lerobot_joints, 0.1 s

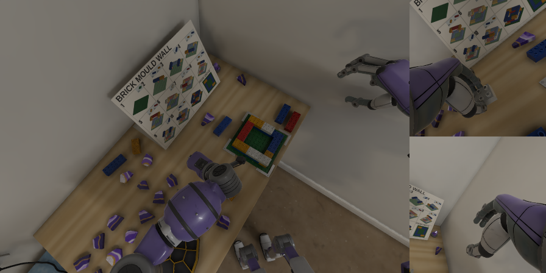R joints 148 58 -88 125 56 -67 67, 539 -138 399, 57 10 -81, 80 15 58, 46, tips 15 16 124, 24 77 125, 7 78 125, -10 40 66. L joints 109 53 -90 118 45 -92 100, 520 227 69, 0 0 -100, -82 -57 0, 25, tips 15 -27 124, 24 -67 125, 8 -67 125, -10 -40 60. Torso joints 408. Base. Camera 372 238 769, 35 -7 -94, -26 -97 -2
{"right_j1.pos": 148.4, "right_j2.pos": 58.2, "right_j3.pos": -87.6, "right_j4.pos": 125.1, "right_j5.pos": 55.8, "right_j6.pos": -67.1, "right_j7.pos": 66.7, "right_grip.pos": 48, "right_thumb_x.pos": 15.1, "right_thumb_y.pos": 16.2, "right_thumb_z.pos": 124.3, "right_index_x.pos": 23.5, "right_index_y.pos": 77.3, "right_index_z.pos": 125.5, "right_middle_x.pos": 6.6, "right_middle_y.pos": 77.6, "right_middle_z.pos": 125.0, "right_ring_x.pos": -9.8, "right_ring_y.pos": 40.3, "right_ring_z.pos": 65.6, "left_j1.pos": 109.1, "left_j2.pos": 53.5, "left_j3.pos": -90.3, "left_j4.pos": 117.7, "left_j5.pos": 45.3, "left_j6.pos": -92.4, "left_j7.pos": 99.7, "left_grip.pos": 26, "left_thumb_x.pos": 15.2, "left_thumb_y.pos": -26.6, "left_thumb_z.pos": 124.3, "left_index_x.pos": 23.8, "left_index_y.pos": -67.0, "left_index_z.pos": 125.1, "left_middle_x.pos": 7.6, "left_middle_y.pos": -67.0, "left_middle_z.pos": 125.2, "left_ring_x.pos": -9.7, "left_ring_y.pos": -40.1, "left_ring_z.pos": 60.5, "t1.pos": 408.4, "forward.pos": 0.0, "left.pos": 0.0, "turn_left.pos": 0.0}

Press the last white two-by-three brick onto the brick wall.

{"right_j1.pos": 148.5, "right_j2.pos": 58.2, "right_j3.pos": -87.6, "right_j4.pos": 125.1, "right_j5.pos": 55.9, "right_j6.pos": -67.1, "right_j7.pos": 66.7, "right_grip.pos": 48, "right_thumb_x.pos": 15.2, "right_thumb_y.pos": 16.2, "right_thumb_z.pos": 124.3, "right_index_x.pos": 23.5, "right_index_y.pos": 76.6, "right_index_z.pos": 125.5, "right_middle_x.pos": 6.7, "right_middle_y.pos": 77.7, "right_middle_z.pos": 125.0, "right_ring_x.pos": -9.8, "right_ring_y.pos": 40.4, "right_ring_z.pos": 65.7, "left_j1.pos": 112.3, "left_j2.pos": 48.1, "left_j3.pos": -89.6, "left_j4.pos": 117.6, "left_j5.pos": 47.7, "left_j6.pos": -88.6, "left_j7.pos": 90.6, "left_grip.pos": 11, "left_thumb_x.pos": 18.5, "left_thumb_y.pos": -61.7, "left_thumb_z.pos": 110.1, "left_index_x.pos": 21.5, "left_index_y.pos": -50.1, "left_index_z.pos": 119.3, "left_middle_x.pos": 5.9, "left_middle_y.pos": -48.1, "left_middle_z.pos": 117.2, "left_ring_x.pos": -9.7, "left_ring_y.pos": -40.6, "left_ring_z.pos": 58.0, "t1.pos": 407.8, "forward.pos": 0.1, "left.pos": 0.0, "turn_left.pos": 0.0}
